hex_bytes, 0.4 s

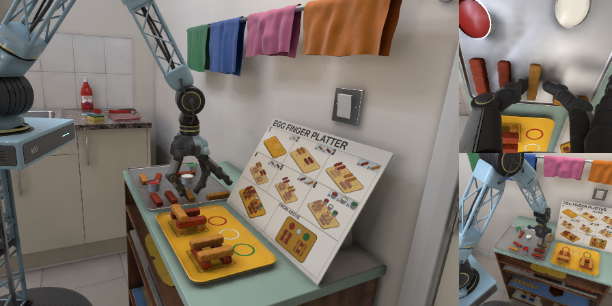R -106 382 940, 2 100 1, 87 -2 49, 26, tips 0 -25 176, 30 125 157, 0 23 178, -30 125 157. Camera 1277, 1 27 96, 100 -5 0

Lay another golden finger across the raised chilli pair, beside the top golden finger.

8037DA7F8800800800D57800800800800800800800800800800800800
